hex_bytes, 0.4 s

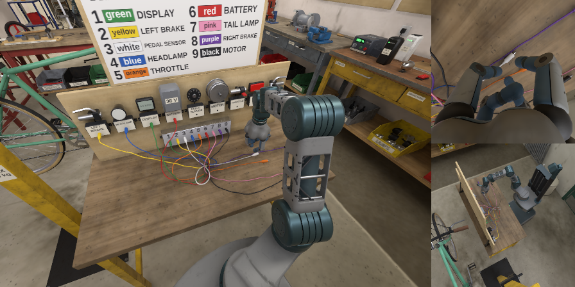R 178 595 607, 1 100 7, 42 6 -90, 13, tips 0 -16 158, 45 0 157, 0 16 158, 23 0 98. Base. Head -27 43. Camera 671, 0 69 73, 100 0 0

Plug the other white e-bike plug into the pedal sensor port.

8137FD9257F880D80BEB1800800800800800800800800800800800800800800800800800
